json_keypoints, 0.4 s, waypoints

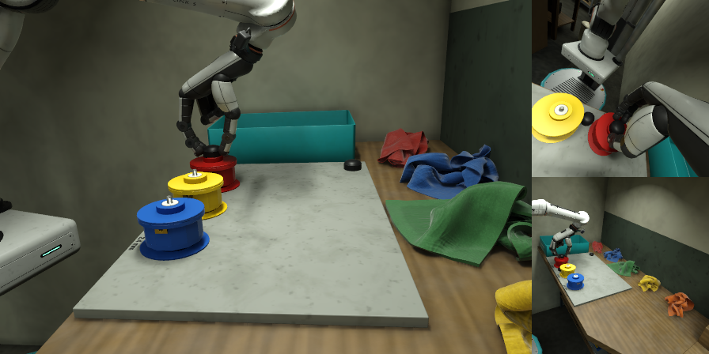R 451 320 902, 0 0 -100, -100 -9 0, 34, tips 25 38 176, 35 91 177, 9 95 178, -15 61 80, -32 59 72. Base. Camera 898 -398 1095, -40 87 -30, 92 40 -5
{"arm": {"points": [451.7, 320.6, 1021.8, 478.1, 322.4, 901.7, 424.4, 317.7, 901.9], "thumb": [25.4, 37.8, 176.0], "index": [34.7, 90.8, 177.4], "middle": [9.1, 95.1, 177.6], "ring": [-14.8, 61.2, 79.5], "little": [-31.6, 59.3, 72.1]}, "base": [0.0, 0.0, 0.000]}

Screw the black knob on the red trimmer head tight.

{"arm": {"points": [451.0, 321.9, 1022.0, 487.2, 324.9, 901.9, 414.2, 318.5, 902.1], "thumb": [22.0, 29.4, 176.4], "index": [33.6, 103.5, 177.7], "middle": [9.1, 102.4, 177.4], "ring": [-14.8, 60.6, 85.2], "little": [-30.5, 56.3, 79.0]}, "base": [0.0, -0.2, -0.001]}
